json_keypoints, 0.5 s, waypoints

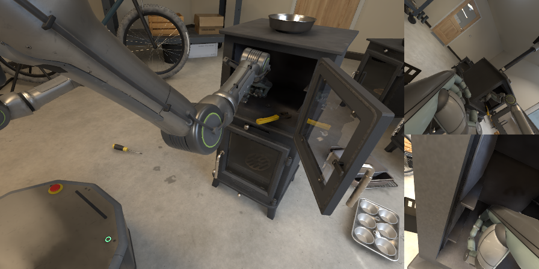R 812 -265 514, 9 21 -97, 100 -2 9, 1, tips 21 41 127, 22 67 130, 8 54 83, -12 49 74, -26 48 67. L 580 72 603, 0 -100 0, -100 0 1, 19, tips 20 -30 128, 20 -82 130, 7 -51 88, -12 -48 78, -26 -47 71. Camera 55 -580 921, 66 46 -59, 59 -81 3
{"right": {"points": [800.7, -290.3, 630.7, 801.0, -265.1, 512.8, 822.3, -265.5, 514.8], "thumb": [21.3, 41.2, 127.5], "index": [22.3, 67.3, 129.9], "middle": [7.5, 53.5, 82.9], "ring": [-12.1, 48.8, 73.8], "little": [-26.2, 48.3, 66.8]}, "left": {"points": [580.2, 192.1, 602.8, 560.6, 72.1, 602.7, 599.9, 72.1, 602.5], "thumb": [20.2, -29.6, 128.1], "index": [20.3, -82.0, 129.5], "middle": [7.5, -51.4, 88.1], "ring": [-11.8, -47.7, 78.5], "little": [-25.7, -46.8, 70.7]}}

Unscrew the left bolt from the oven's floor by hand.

{"right": {"points": [800.4, -290.4, 629.6, 801.4, -265.2, 511.8, 821.3, -265.6, 513.6], "thumb": [16.5, 50.7, 124.5], "index": [25.4, 58.4, 126.1], "middle": [7.5, 53.5, 83.1], "ring": [-12.1, 48.8, 73.0], "little": [-25.8, 48.3, 66.8]}, "left": {"points": [580.4, 192.1, 602.6, 560.6, 72.1, 602.5, 600.2, 72.1, 602.3], "thumb": [20.0, -29.6, 128.0], "index": [19.9, -81.8, 129.3], "middle": [7.5, -51.4, 87.9], "ring": [-11.9, -47.5, 77.7], "little": [-25.5, -46.6, 69.9]}}
